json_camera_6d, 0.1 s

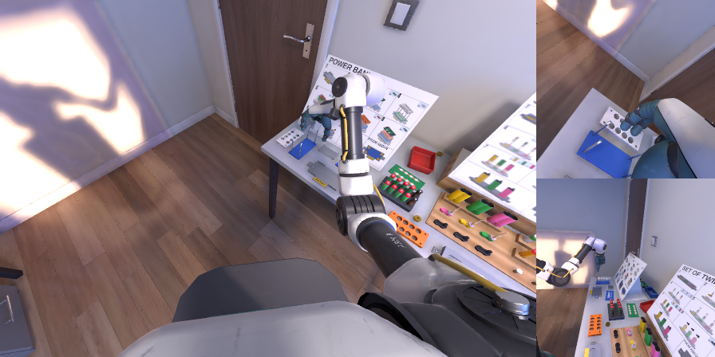R 163 -164 689, -1 57 82, -72 -58 39, 71, tips 15 3 124, 24 88 126, 6 91 125, -10 40 67, -21 39 60. Base. Head -6 54. Camera 637, 0 -56 -83
{"arm": {"position": [0.163, -0.164, 0.689], "rotation": [-0.696, 0.590, -0.409, -0.718, -0.576, 0.391], "gripper": 0.071, "thumb": [0.015, 0.003, 0.124], "index": [0.024, 0.088, 0.126], "middle": [0.006, 0.091, 0.125], "ring": [-0.010, 0.040, 0.067], "little": [-0.021, 0.039, 0.060]}, "base": [0.000, 0.000, 0.000], "head": [-0.112, 0.938]}

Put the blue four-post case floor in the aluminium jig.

{"arm": {"position": [0.151, -0.198, 0.717], "rotation": [-0.704, 0.589, -0.398, -0.710, -0.585, 0.392], "gripper": 0.063, "thumb": [0.015, 0.013, 0.124], "index": [0.023, 0.085, 0.126], "middle": [0.006, 0.087, 0.125], "ring": [-0.010, 0.040, 0.066], "little": [-0.021, 0.039, 0.059]}, "base": [0.000, 0.000, 0.000], "head": [-0.112, 0.938]}
